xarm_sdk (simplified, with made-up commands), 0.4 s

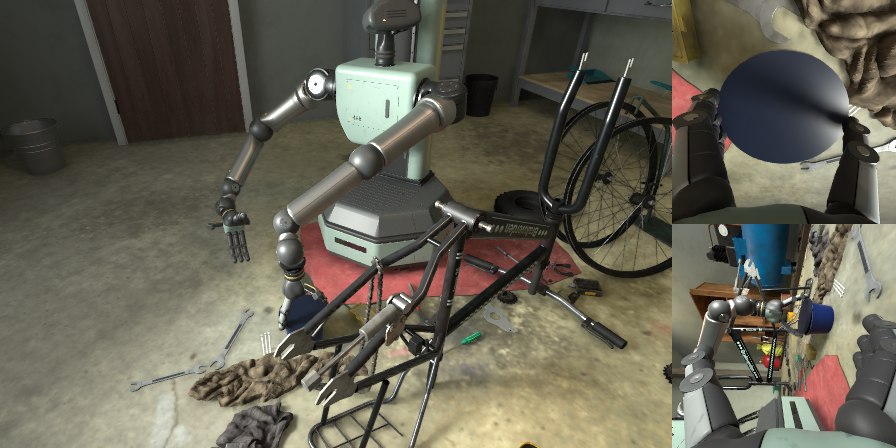R 537 -268 201, 48 87 -5, 13 -13 -98, 126, tips 0 -90 135, 23 88 137, 0 89 137, -23 89 137. L 627 55 104, -8 3 -100, 97 -21 -9, 126, tips 0 78 143, 23 -76 146, 0 -78 145, -23 -76 145. Camera 1340 685 1002, -70 -49 -53, -56 83 -2
right.set_servo_cartesian([537.3, -268.1, 200.9, -92.7, -10.1, -28.4])
right.set_gripper_position(850)
right.move_thumb(0.0, -90.5, 135.4)
right.move_index(23.0, 88.4, 137.1)
right.move_middle(0.0, 88.8, 137.1)
right.move_ring(-23.0, 88.9, 137.0)
left.set_servo_cartesian([627.3, 54.8, 104.5, -175.1, -0.9, 78.0])
left.set_gripper_position(850)
left.move_thumb(0.0, 78.4, 143.2)
left.move_index(23.0, -76.5, 145.6)
left.move_middle(0.0, -78.4, 144.6)
left.move_ring(-23.0, -76.2, 145.1)

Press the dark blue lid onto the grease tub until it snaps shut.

right.move_thumb(0.0, -90.4, 135.5)
right.move_index(23.0, 88.6, 136.8)
right.move_middle(0.0, 88.7, 137.2)
right.move_ring(-23.0, 88.4, 137.3)
left.set_servo_cartesian([626.8, 53.3, 95.7, -175.1, -0.8, 78.0])
left.set_gripper_position(839)
left.move_thumb(0.0, 62.0, 148.9)
left.move_index(23.0, -71.9, 147.5)
left.move_middle(0.0, -64.5, 149.6)
left.move_ring(-23.0, -71.9, 146.6)
